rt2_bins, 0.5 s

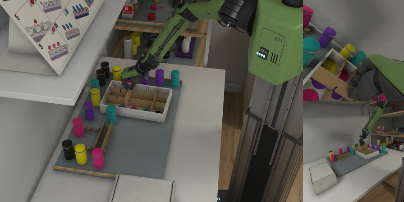R 134 -649 118, -11 -9 -99, 47 -88 3, 0, tips 14 40 124, 20 53 125, 4 55 125, -10 40 66. Base. Camera 1070 444 1293, -53 -53 -66, -71 70 0

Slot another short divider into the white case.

0 128 128 122 132 124 128 255 128 128 128 128 128 128 128 128 128 128 128 128 128 128 128
